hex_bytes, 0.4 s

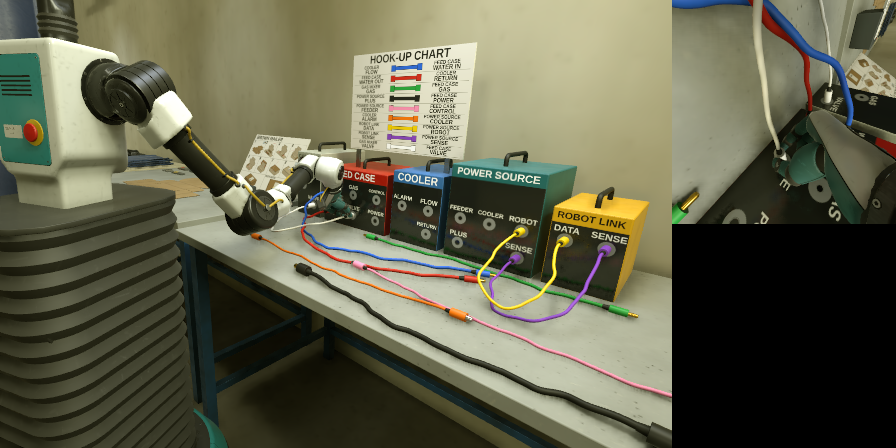R 46 328 1255, 68 63 38, -67 34 66, 3, tips 16 35 124, 16 60 125, 7 45 63, -10 43 56, -22 41 51. Base. Camera 377, 1 28 96, 100 -3 0

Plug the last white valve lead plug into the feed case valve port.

8578277C0800800800FFF8008008008008008008008008008008008008008008008047FD800
